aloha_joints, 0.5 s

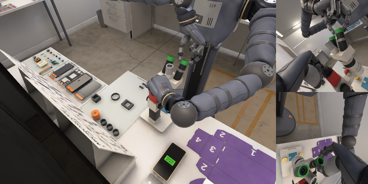R joints 106 22 -87 117 95 -65 -32, 410 50 327, 50 -5 -86, -46 83 -32, 25, tips 16 27 124, 24 67 125, 6 67 125, -10 43 56, -22 42 51. L joints 73 15 -63 47 135 -96 -93, 558 6 261, -26 -52 -81, 50 65 -57, 0, tips 21 -44 80, 17 -47 124, 6 -44 74, -10 -40 66, -22 -39 60. Torso joints 742. Base. Camera 942 232 754, -50 -42 -75, -59 80 -5
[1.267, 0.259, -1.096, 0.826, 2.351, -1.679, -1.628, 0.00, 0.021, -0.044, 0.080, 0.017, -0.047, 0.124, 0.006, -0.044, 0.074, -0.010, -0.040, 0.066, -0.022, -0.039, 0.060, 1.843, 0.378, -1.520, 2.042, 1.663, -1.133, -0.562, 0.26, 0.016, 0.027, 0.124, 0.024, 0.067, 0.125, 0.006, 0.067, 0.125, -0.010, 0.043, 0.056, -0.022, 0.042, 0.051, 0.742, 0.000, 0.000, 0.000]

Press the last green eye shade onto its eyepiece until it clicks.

[1.272, 0.258, -1.092, 0.833, 2.350, -1.678, -1.615, 0.00, 0.022, -0.045, 0.081, 0.016, -0.050, 0.125, 0.006, -0.043, 0.074, -0.010, -0.040, 0.066, -0.022, -0.039, 0.060, 1.823, 0.378, -1.535, 2.034, 1.641, -1.121, -0.574, 0.28, 0.015, 0.025, 0.124, 0.024, 0.069, 0.125, 0.007, 0.069, 0.125, -0.011, 0.043, 0.055, -0.021, 0.041, 0.052, 0.742, 0.000, 0.000, -0.001]
